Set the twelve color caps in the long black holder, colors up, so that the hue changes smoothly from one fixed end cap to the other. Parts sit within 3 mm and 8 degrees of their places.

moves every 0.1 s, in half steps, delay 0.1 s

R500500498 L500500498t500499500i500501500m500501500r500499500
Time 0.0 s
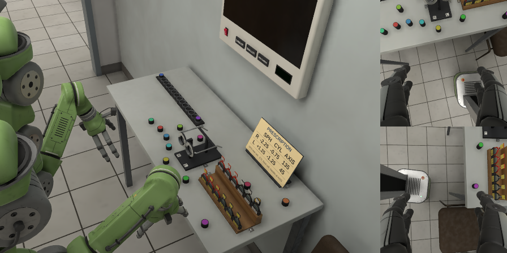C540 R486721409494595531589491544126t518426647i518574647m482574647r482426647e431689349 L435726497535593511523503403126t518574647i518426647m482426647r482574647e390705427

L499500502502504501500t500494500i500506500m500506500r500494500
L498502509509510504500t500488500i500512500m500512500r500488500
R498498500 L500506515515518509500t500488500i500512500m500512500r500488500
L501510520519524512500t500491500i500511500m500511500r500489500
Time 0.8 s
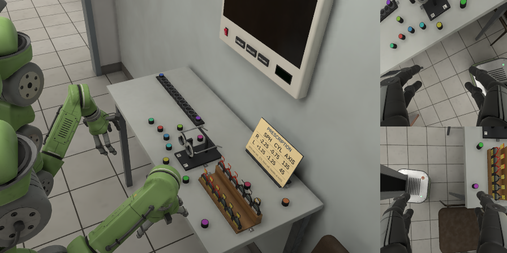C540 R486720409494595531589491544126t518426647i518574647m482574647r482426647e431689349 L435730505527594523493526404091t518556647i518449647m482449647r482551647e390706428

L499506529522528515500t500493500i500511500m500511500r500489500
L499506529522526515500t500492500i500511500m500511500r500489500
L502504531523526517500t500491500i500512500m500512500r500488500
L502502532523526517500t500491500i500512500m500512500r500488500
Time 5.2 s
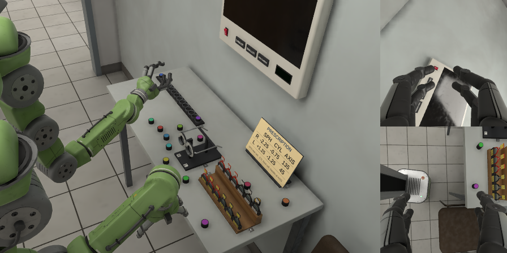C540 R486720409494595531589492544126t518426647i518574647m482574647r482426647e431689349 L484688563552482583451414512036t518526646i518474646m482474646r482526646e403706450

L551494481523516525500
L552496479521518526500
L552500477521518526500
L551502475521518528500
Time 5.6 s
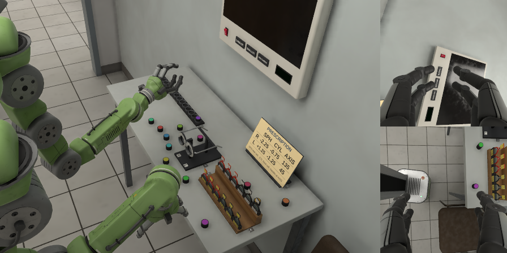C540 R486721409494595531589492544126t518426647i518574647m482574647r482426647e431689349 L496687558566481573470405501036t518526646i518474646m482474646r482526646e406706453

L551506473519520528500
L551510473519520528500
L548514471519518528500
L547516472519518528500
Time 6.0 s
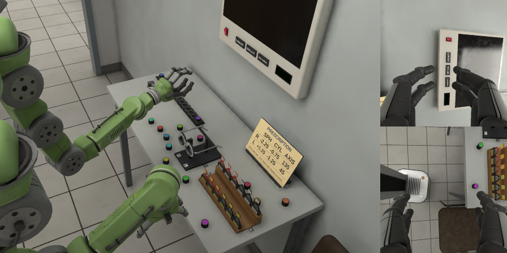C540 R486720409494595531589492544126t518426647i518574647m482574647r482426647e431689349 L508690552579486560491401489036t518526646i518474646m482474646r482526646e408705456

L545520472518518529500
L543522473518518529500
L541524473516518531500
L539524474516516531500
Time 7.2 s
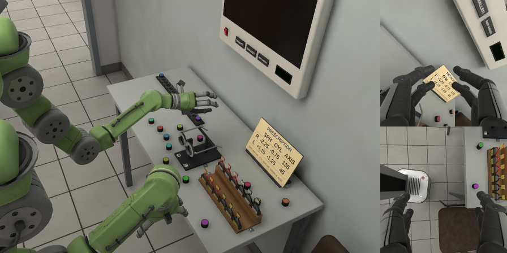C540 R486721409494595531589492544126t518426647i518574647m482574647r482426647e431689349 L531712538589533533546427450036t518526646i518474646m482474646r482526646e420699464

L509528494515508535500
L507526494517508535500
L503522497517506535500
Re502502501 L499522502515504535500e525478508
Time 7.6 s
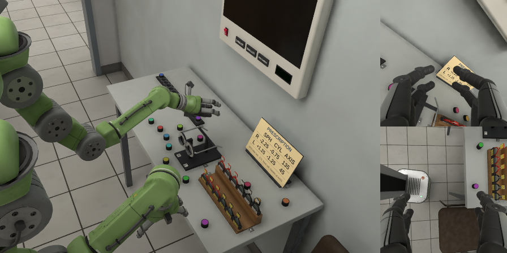C540 R486721409494595531589492544126t518426647i518574647m482574647r482426647e431689349 L532719537579551533559448439036t518526646i518474646m482474646r482526646e424697466

L497516505515502533500
L496514507517500535500
L494508508516500531500
L493500506512498524500
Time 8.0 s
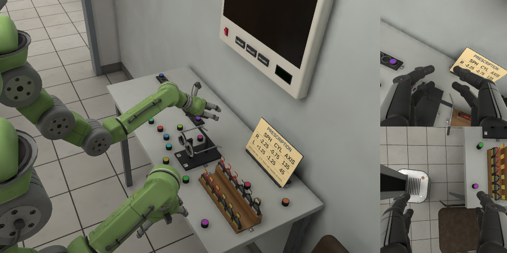C540 R486720409494595531589491544126t518426647i518574647m482574647r482426647e431690349 L531723539565565539569471433036t518526646i518474646m482474646r482526646e430693467

L495498503508498515500
hold
L498498499
hold
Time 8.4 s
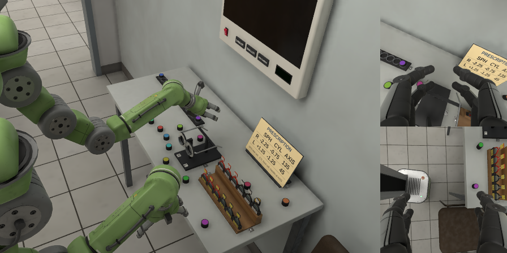C540 R486720409494595531589492544126t518426647i518574647m482574647r482426647e431690349 L530723540561568542571478433036t518526646i518474646m482474646r482526646e431692468

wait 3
L497498497
hold
L497496497
hold
hold
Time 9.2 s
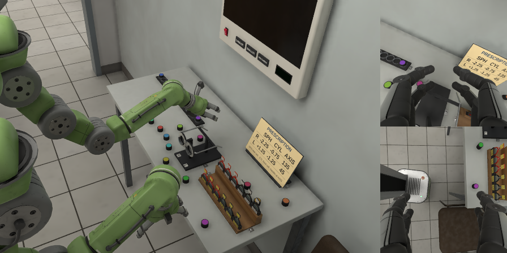C540 R486720409494595531589492544126t518426647i518574647m482574647r482426647e431690349 L530723540561568542571478433036t518526646i518474646m482474646r482526646e431692467

L500498498 B500501499
B500504494
B499511484
B499518473
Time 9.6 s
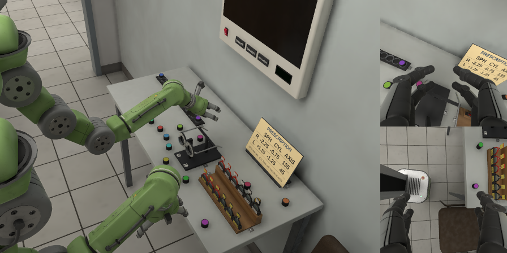C540 R486721409494595531590492543126t518426647i518574647m482574647r482426647e429690350 L532722539561568541570478432036t518526646i518474646m482474646r482526646e432692468

B499526463
B500532454
B500538445
B500543438
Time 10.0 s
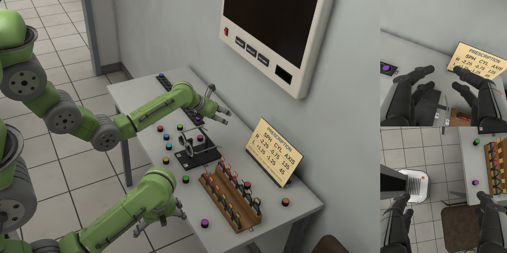C540 R484720408498595532594491532126t518426647i518574647m482574647r482426647e420690358 L545722532566567534561478424036t518526646i518474646m482474646r482526646e439692475

R500500500 B499548432
B500550427
B501552424
B501554421
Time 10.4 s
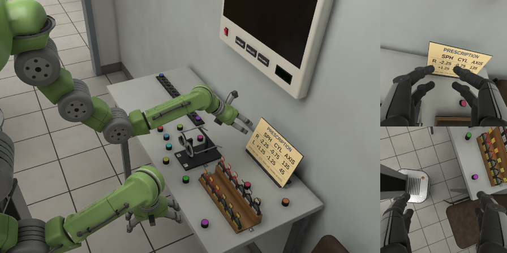C540 R480720409505595531599491511126t518426647i518574647m482574647r482426647e407690374 L566722517571567519544478413036t518526646i518474646m482474646r482526646e451692484

B500554421
B500553422
B500551426
B500549430
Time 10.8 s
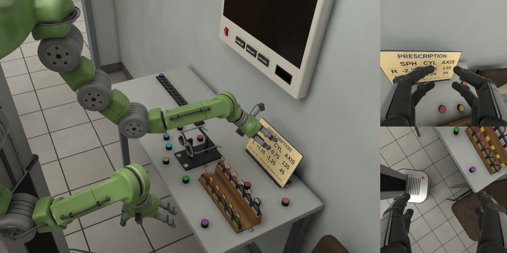C540 R476720410512595529599491487126t518426647i518574647m482574647r482426647e396690393 L586723494574568501522478405036t518526646i518474646m482474646r482526646e465692490

B500546434
B500541441
B500535449
B500529458
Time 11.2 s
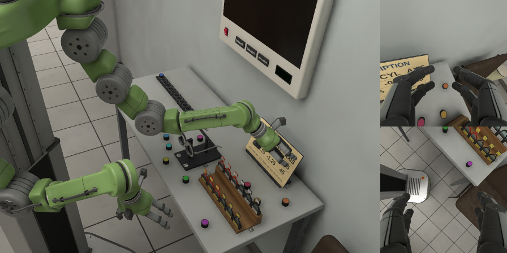C540 R474720412517595526595491469126t518426647i518574647m482574647r482426647e392690410 L597723474573568487503478403036t518526646i518474646m482474646r482526646e477692492

B499522467
B499515477
B499508488
hold
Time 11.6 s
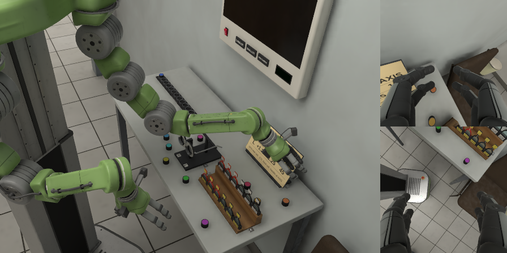C540 R473721413520595524591492460126t518426647i518574647m482574647r482426647e391690416 L601723463571568481494478403036t518526646i518474646m482474646r482526646e482692492

hold
hold
hold
hold
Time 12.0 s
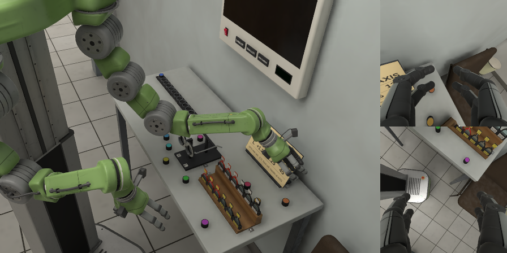C540 R472721412520595525591491460126t518426647i518574647m482574647r482426647e391690416 L601722462571567481494478403036t518526646i518474646m482474646r482526646e482692492

hold
hold
hold
hold
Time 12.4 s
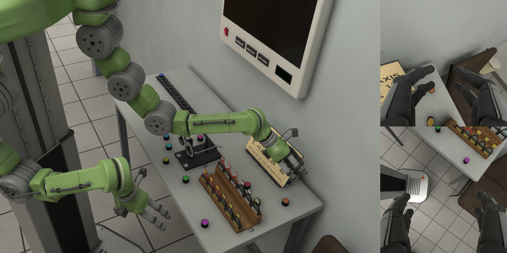C540 R473721413520595524591492460126t518426647i518574647m482574647r482426647e391690416 L601723463571568480494478403036t518526646i518474646m482474646r482526646e482692492

hold
R498508500e502508500 L498506500e502508500
R498522500e502522500 L498520500e502522500
R498536500e502538500 L498536500e502536500
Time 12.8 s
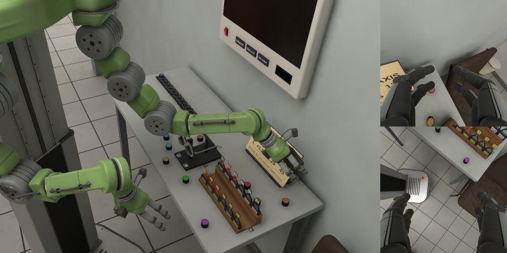C540 R472722413520595525591491460126t518426647i518574647m482574647r482426647e391692417 L601724463571568481494478403036t518526646i518474646m482474646r482526646e482694492

R498546500e502546500 L498546500e500542500
R498552500e500548500 L498552499e500544500
R498548499e500546500 L498548499e500542500
R496542499e502542500 L496540501e502542500
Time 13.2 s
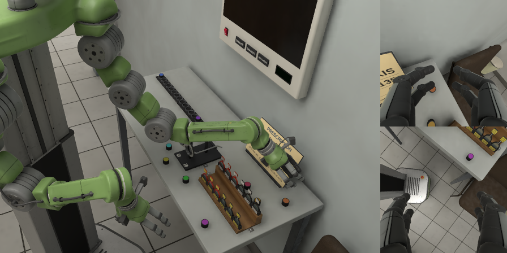C540 R473733413519595525591492460126t518426647i518574647m482574647r482426647e391702417 L601735463571568481494478403036t518526646i518474646m482474646r482526646e482704492

R498538500e502540500 L496534501e502540500
R498538500e502540500 L498536500e502540500
R498540500e502542500 L498538500e502540500
R498538500e502540500 L498538500e502540500
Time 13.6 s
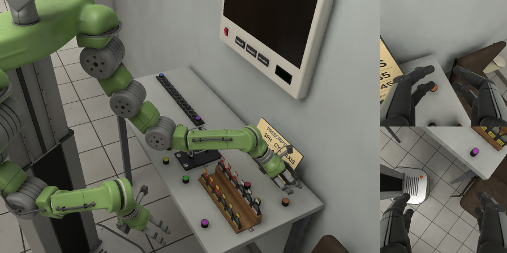C540 R472742413520595525591491460126t518426647i518574647m482574647r482426647e391711417 L601744463571567480494478403036t518526646i518474646m482474646r482526646e482713492

R498528500e504536499 L498528499e504538499
R496516499e504522499 L498512499e504526499
hold
R498498500
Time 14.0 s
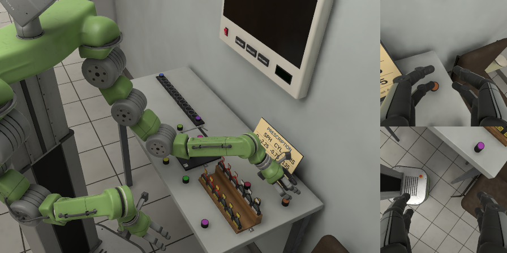C540 R472747413520595525591491460126t518426647i518574647m482574647r482426647e391716416 L601749463571568480494478403036t518526646i518474646m482474646r482526646e482719492

R498500500
hold
L498500500
L500512502509498502500
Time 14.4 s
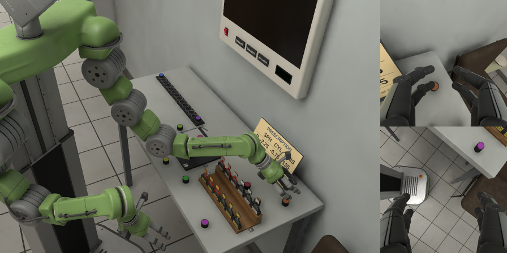C540 R472747413520595525591492460126t518426647i518574647m482574647r482426647e391716416 L601749463571568480494478403036t518526646i518474646m482474646r482526646e482719492

L503528505522496505500
L506536507528496505500
L508536506528494505500
L503526505519496503500
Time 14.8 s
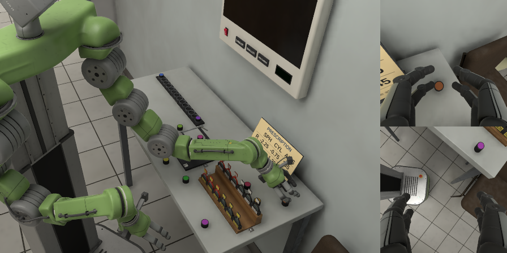C540 R472747413520595525591491460126t518426647i518574647m482574647r482426647e391716416 L602756464569572493497494400036t518526646i518474646m482474646r482526646e485716489

L499508502509498502500
hold
hold
L498516500
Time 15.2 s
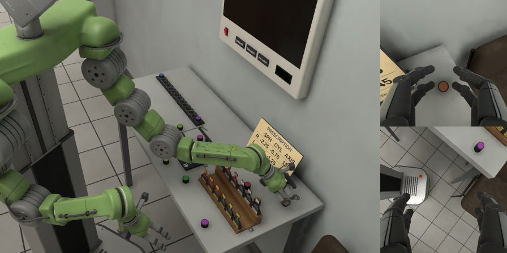C540 R472747413520595525591492460126t518426647i518574647m482574647r482426647e391716417 L603758465568573499499500400036t518526646i518474646m482474646r482526646e486715488

L498534499t500498500i500502500m500502500r500498500
L496534499i500504499m500504499r500496499
L498522500t500494499i500509498m500509498r500491498
L498510500t500500501i500501500m500501500r500499500
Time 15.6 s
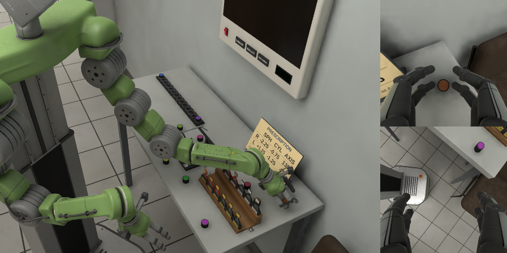C540 R473747413520595525591492460126t518426647i518574647m482574647r482426647e391716416 L603764465568573499499500400032t518524646i518476646m482476646r482524646e486716488

Lt500496499i500505499m500505499r500495499
Lt500502500i500497501m500497501r500503501
Lt500498500i500501501m500500501r500500501
Lm500500501r500500501
Lt500495499i500506498m500507498r500493498
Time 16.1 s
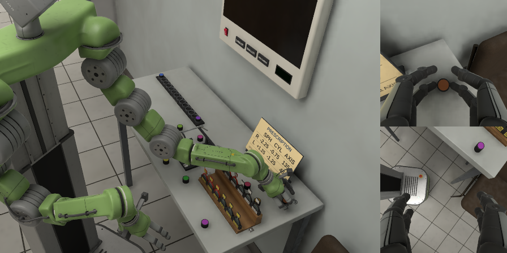C540 R472747413520595525591492460126t518426647i518574647m482574647r482426647e391716416 L603765465568573499499500400026t518521646i518479646m482478646r482522646e486716488

Lt500492498i500512496m500513496r500487496
Lt500500501i500499500m500500501r500500501
Lt500500501i500501500m500504499r500496499
Lt500498499i500503499m500509497r500491497
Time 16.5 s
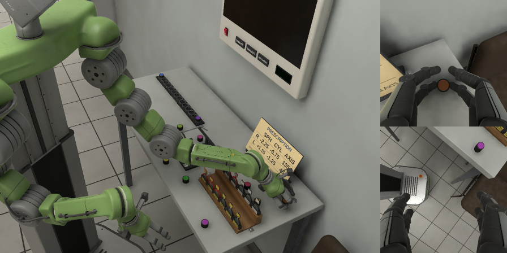C540 R472747413520595525591492460126t518426647i518574647m482574647r482426647e391716416 L603765465568573499499500400019t518518646i518484645m482480647r482520647e486716488

Lt500493497i500510497m500513495r500487495
L498494500
L498474500t500497499
L494454501i500502499
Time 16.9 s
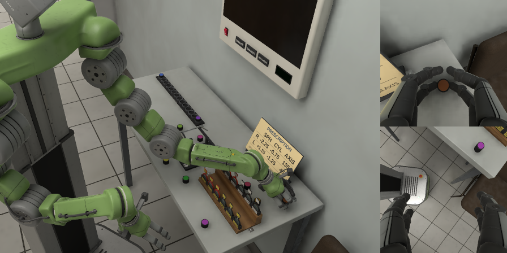C540 R472747413520595525591492460126t518426647i518574647m482574647r482426647e391716416 L603763465568573499499500400003t518512644i518493642m482481646r482519646e486716488

L478442510500492500500t500506503i500489504m500501501r500499501
L459446525500484502500
L447458552500480502500m500502501r500498501
L443472578500478502500t500502501
